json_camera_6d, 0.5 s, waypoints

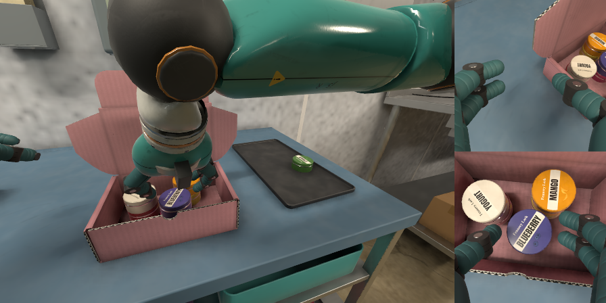R -89 58 300, -24 54 81, 90 -18 39, 58, tips 0 -38 145, 12 37 147, -12 37 147. L -302 -1 249, 33 20 92, 92 17 -36, 48, tips 0 31 144, 12 -34 146, -12 -34 146. Base. Head -17 25. Camera 263, 0 -91 -42
{"right": {"position": [-0.089, 0.058, 0.300], "rotation": [-0.360, -0.823, 0.439, 0.900, -0.183, 0.395], "gripper": 0.058, "thumb": [0.000, -0.038, 0.145], "index": [0.012, 0.037, 0.147], "middle": [-0.012, 0.037, 0.147]}, "left": {"position": [-0.302, -0.001, 0.249], "rotation": [0.226, -0.966, 0.126, 0.916, 0.167, -0.364], "gripper": 0.048, "thumb": [0.000, 0.031, 0.144], "index": [0.012, -0.034, 0.146], "middle": [-0.012, -0.034, 0.146]}, "base": [0.000, 0.000, 0.000], "head": [-0.295, 0.437]}

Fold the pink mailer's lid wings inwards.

{"right": {"position": [-0.009, -0.005, 0.318], "rotation": [-0.459, -0.863, 0.211, 0.752, -0.251, 0.610], "gripper": 0.062, "thumb": [0.000, -0.039, 0.145], "index": [0.012, 0.039, 0.147], "middle": [-0.012, 0.039, 0.147]}, "left": {"position": [-0.302, -0.001, 0.249], "rotation": [0.226, -0.966, 0.126, 0.916, 0.167, -0.364], "gripper": 0.058, "thumb": [0.000, 0.038, 0.145], "index": [0.012, -0.037, 0.147], "middle": [-0.012, -0.037, 0.147]}, "base": [0.000, 0.000, 0.000], "head": [-0.296, 0.437]}
